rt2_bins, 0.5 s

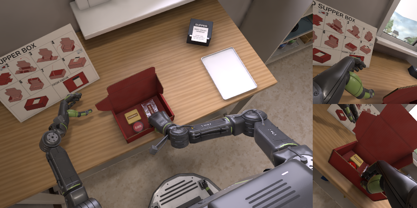R 441 28 840, 14 2 -99, 97 20 14, 0, tips 16 41 123, 22 54 125, 4 52 124, -13 51 121, -28 51 109. L 640 269 914, 17 -84 -51, -98 -20 1, 73, tips 15 -3 124, 21 -91 125, 4 -91 125, -12 -91 121, -28 -92 108. Base. Camera 148 166 1885, 34 -17 -92, -42 -91 1

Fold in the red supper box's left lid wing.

0 128 128 119 128 128 128 255 128 128 128 128 127 128 129 127 128 128 128 128 128 128 128 128 128 128 128 128 128 62 128 128 128 128 128 128 128 128 128 128 128 128 128 128 128 128 128 128
